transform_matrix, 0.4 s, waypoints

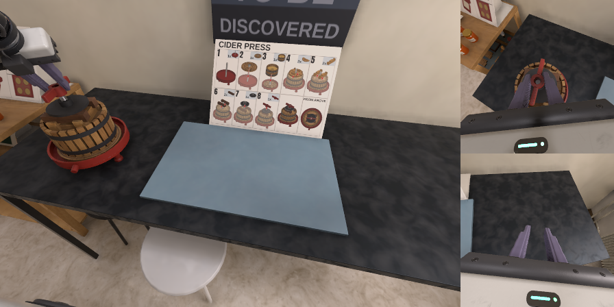R 458 -473 199, 64 -20 -74, -30 -95 0, 34. L 539 569 237, 46 35 -82, 60 -80 0, 31. Base. Head 12 46. Camera 148 16 495, 68 14 -72, 21 -98 0
right matrix: 0.709 -0.304 0.636 0.458 -0.225 -0.953 -0.205 -0.473 0.668 0.002 -0.744 0.199; gripper: 0.034
left matrix: 0.653 0.599 0.463 0.539 0.489 -0.801 0.346 0.569 0.578 0.000 -0.816 0.237; gripper: 0.031
base: 0.000 0.000 0.000
head: 0.209 0.802

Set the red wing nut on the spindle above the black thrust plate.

right matrix: 0.710 -0.305 0.635 0.459 -0.225 -0.952 -0.206 -0.473 0.668 0.003 -0.744 0.199
left matrix: 0.769 0.337 0.543 0.540 0.275 -0.942 0.194 0.568 0.577 0.000 -0.817 0.234; gripper: 0.071
head: 0.207 0.802
